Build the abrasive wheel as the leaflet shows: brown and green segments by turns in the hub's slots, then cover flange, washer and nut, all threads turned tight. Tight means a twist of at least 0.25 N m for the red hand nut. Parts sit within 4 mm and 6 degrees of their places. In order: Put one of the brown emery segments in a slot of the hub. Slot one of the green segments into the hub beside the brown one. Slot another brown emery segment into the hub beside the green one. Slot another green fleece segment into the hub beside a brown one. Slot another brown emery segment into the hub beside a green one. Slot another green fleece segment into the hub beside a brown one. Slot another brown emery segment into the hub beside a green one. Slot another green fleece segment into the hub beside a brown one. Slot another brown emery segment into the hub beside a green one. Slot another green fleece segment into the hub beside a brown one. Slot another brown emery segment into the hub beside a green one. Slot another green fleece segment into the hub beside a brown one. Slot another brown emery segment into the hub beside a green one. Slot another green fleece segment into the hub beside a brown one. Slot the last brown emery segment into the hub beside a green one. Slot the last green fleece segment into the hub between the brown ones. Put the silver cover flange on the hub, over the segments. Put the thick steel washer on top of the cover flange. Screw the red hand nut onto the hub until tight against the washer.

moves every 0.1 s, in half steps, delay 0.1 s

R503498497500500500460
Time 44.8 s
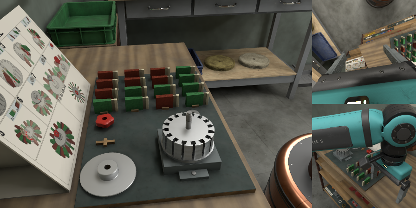C535 R558524509500600500499500400110

R498500490500500500460
R492508479500500500460
R481522454500498500460
R467540426500498500460
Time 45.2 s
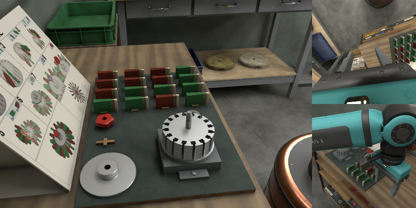C535 R557525507500600500499500400053

R455556399500496500480
R444570381
R440580370499496502500
R437584367499496502500
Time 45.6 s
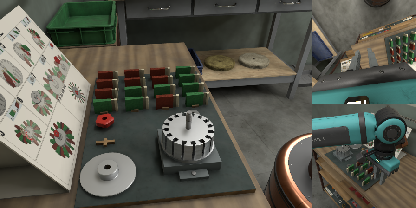C535 R549535492501600500501500400022

R438584365499496502500
R436586364499496502500
R437586362499496502500
R437586362499496502500
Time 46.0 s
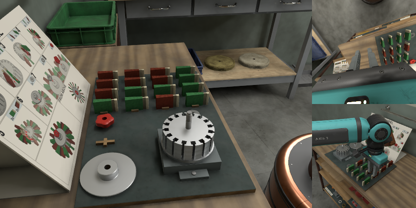C535 R538549471501600500503500400022

R436584364499496502500
R436584364499496502500
R436586364499496502500
R436586364499496502500
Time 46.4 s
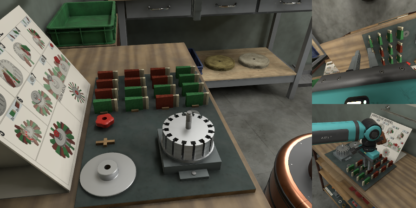C535 R526564447500600501506501400022

R436588364497496501500
R436586364497494501500
R435586366
R435586366499496502500
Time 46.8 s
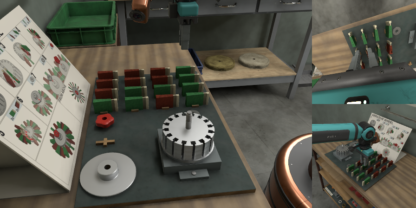C535 R516578426501600500508500400022

R438582369499496502500
R440576375499496502500
R451562395
R463544422
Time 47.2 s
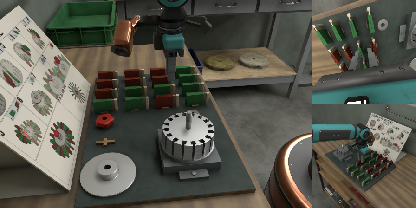C535 R507590408500600501510501401022

R478526451497498501500
R489512475
hold
R499500497500500500500
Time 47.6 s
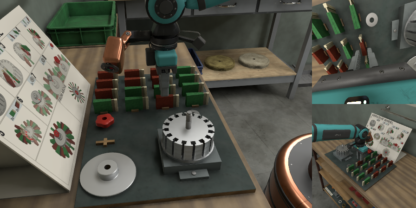C535 R503595400500600500511500401022

hold
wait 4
R504496502
R504494502
hold
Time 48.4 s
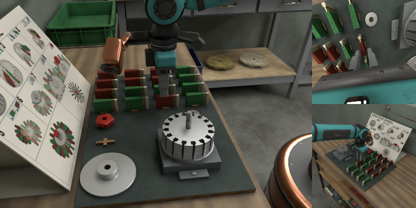C535 R503595399500600500511500401022

R502496501
hold
hold
R501512503
R499524506
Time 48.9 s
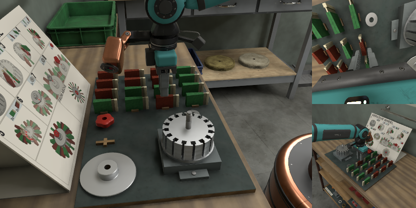C535 R503594400500600500511500401022

R499536506
R498538504
R502530501
R503520499
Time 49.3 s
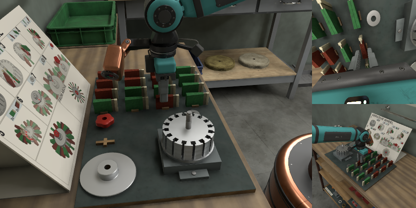C535 R503601400500600500511500401022

hold
hold
hold
R502498501
hold
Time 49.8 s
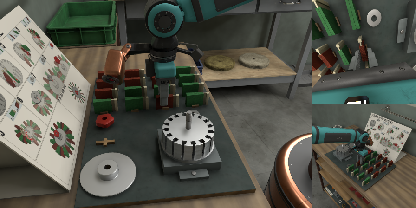C535 R503602400500600500511500401022

hold
R502498501500500500478
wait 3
R500486500
R500468500
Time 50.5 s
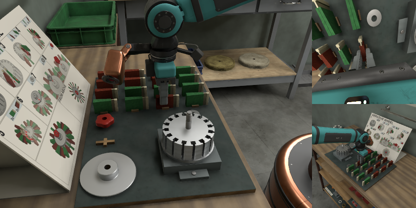C535 R503602400500600500511500401013

R503440499499498502500
R503410497499494502500
R510398491500482500500
R516404483500462500500
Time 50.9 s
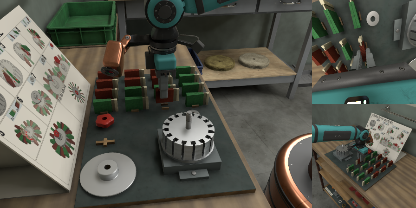C535 R503593400500600500513500401013

R526428472500438500500
R535456461500414500500
R541478453500398500500
R544492450501390498500
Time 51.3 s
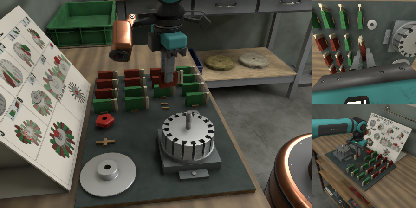C535 R506582396499600500540501408013

R545496448499388497500
R545496448499388497500
R545498448498386499500
R545496448498386499500
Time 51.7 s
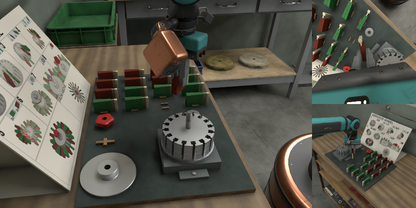C535 R513582388500600501586500449013

R547496449500386500500
R547498449500386500500
R545498448500386500500
R544498450501386498500
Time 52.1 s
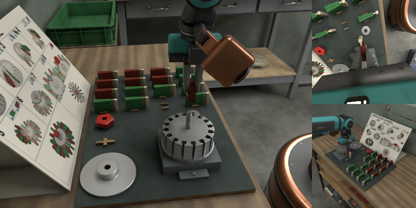C535 R520582380499600500600501510013

R545498448501386498500
R544498450501386498500
R545498448498386499500
R547496449498386499500
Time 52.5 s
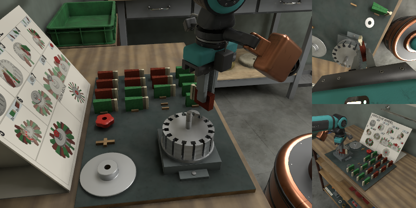C535 R527582371500600500574500567013

R544496450500390500500
R543498453500396500500
R536498459500410500500
R528498471500432500500
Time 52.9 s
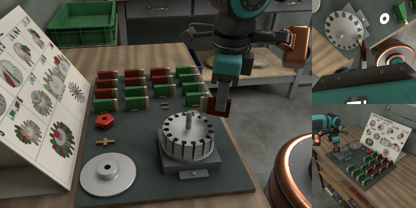C535 R533582363500600500521500598013

R518496480500456500500
hold
hold
hold
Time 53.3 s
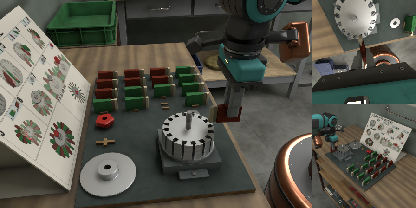C535 R537582359500600500490500599013

hold
hold
R501504503
R501512503500498500500
R501518503
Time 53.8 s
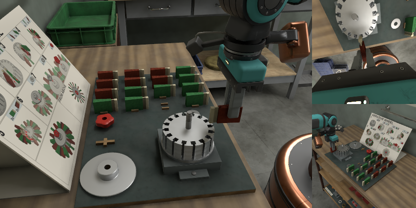C535 R537582359500600500489500599013

R501520503
R502528501
R502536501
R502542501
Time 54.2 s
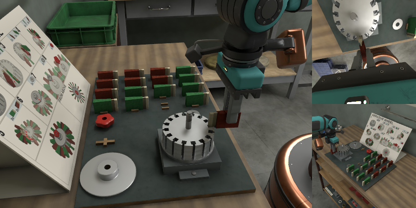C535 R537586359500600500488500599013

R502542501
R504534502
R502526501
hold
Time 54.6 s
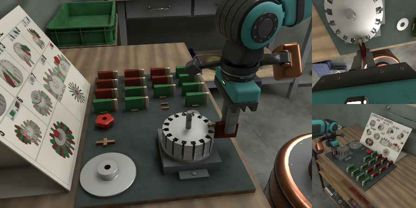C535 R537593359500600500488500599013

hold
hold
hold
R501498503500500500510
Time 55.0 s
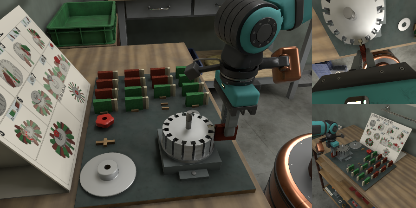C535 R537594359500600500488500599013

R501498503500500500509
hold
hold
R504494502
R504476502
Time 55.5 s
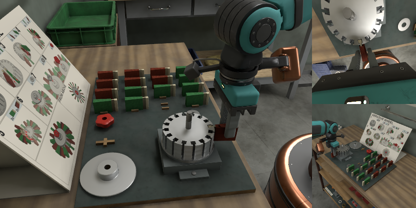C535 R537594359500600500488500599022

R502456501
R501450503500504500500
R499458506500510500500
R498474514500530500500
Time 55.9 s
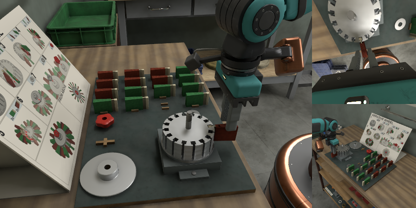C535 R537589359500600500489500599022

R495486526500550500500
R490492537500576500500
R488496547500594500500
R485498553499606502500
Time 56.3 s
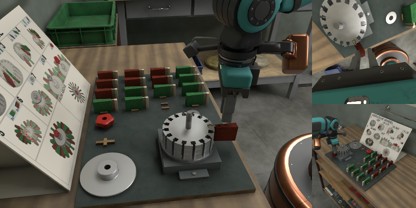C535 R535587363501600500519500598022

R486498555499612502500
R485498557500614500500
R485498557500614500500
R485498557500614500500
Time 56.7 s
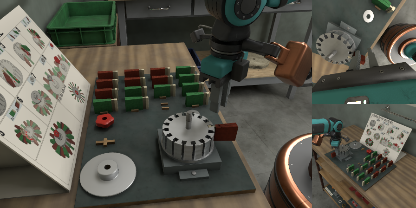C535 R533587371500600500572500569022

R485500557500614500500
R485504557500614500500
R485508557500614500500
R485514557501614503500
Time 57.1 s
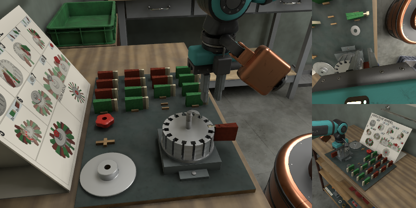C535 R530587380501600500599499512022

R485516557501614503500
R484518554501614503500
R484518554500614500500
R484518554500614500500
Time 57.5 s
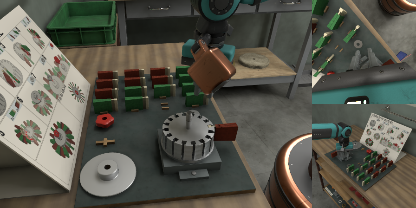C535 R528590389500600500587500451022

R485518557500614500500
R486516555502610501500
R489512550502600501500
R492508538502578501500
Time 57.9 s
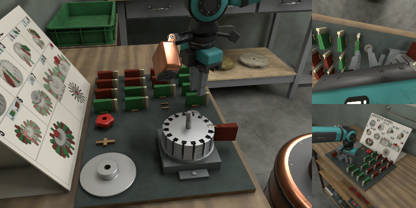C535 R525593398501600500541499409022

R495504526501556503500
R497502516501532503500
hold
R501498503500504500500
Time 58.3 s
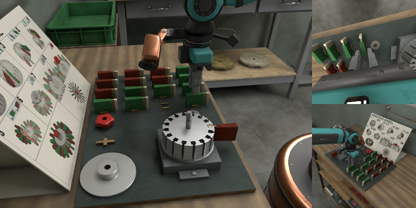C535 R524594402500600500512500401022

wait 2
R502498501500500500500
R502500501
R502512501
R502524501
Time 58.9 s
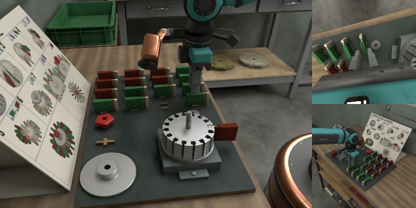C535 R524594403500600500511500401022

R502536501
R502538501
R502530501
R502520501
